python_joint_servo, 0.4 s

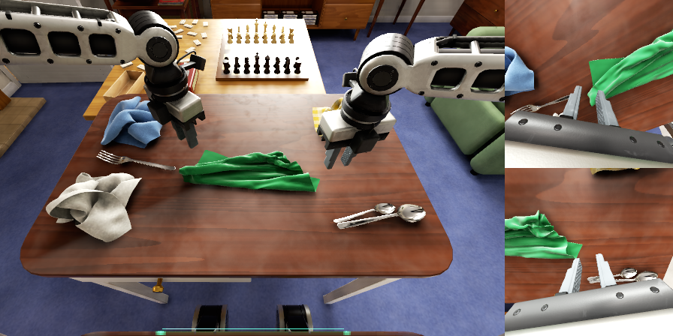R joints 91 47 -102 112 86 -79 53, 402 -176 883, 0 0 -100, 22 -98 0, 27. L joints 97 34 -110 96 95 -73 18, 462 144 887, 0 -1 -100, -67 -74 1, 27. Torso joints 398. Base. Head 0 54. Camera 113 0 1261, 58 0 -81, 0 -100 0
right.servo_j([1.581, 0.815, -1.787, 1.960, 1.496, -1.376, 0.932])
right.gripper.move(0.027)
left.servo_j([1.696, 0.600, -1.923, 1.670, 1.655, -1.271, 0.309])
left.gripper.move(0.027)
torso.move(0.398)
base.move(0.000, 0.000, 0.000)
head.move(0.000, 0.949)

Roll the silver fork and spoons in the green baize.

right.servo_j([1.547, 0.804, -1.802, 1.964, 1.456, -1.349, 1.250])
left.servo_j([1.667, 0.515, -1.945, 1.595, 1.659, -1.244, 0.483])
head.move(0.002, 0.952)
